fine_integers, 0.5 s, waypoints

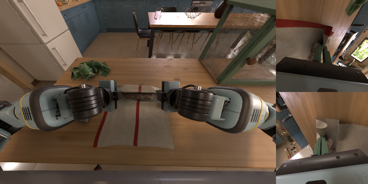R 504 -98 854, 72 22 -66, -67 -1 -74, 2. L 507 91 856, 72 -20 -66, 67 0 74, 8. Base. Head 0 50. Camera 225 0 1191, 64 0 -77, 0 -100 0
50434,-9782,85434,-17520,15720,-5552,187,50707,9138,85628,17461,15902,5688,752,0,0,0,24,8712

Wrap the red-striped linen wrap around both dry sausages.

50415,-9816,85473,-17518,15721,-5563,2387,50662,9139,85576,17464,15904,5696,2452,-52,-5,0,174,8674
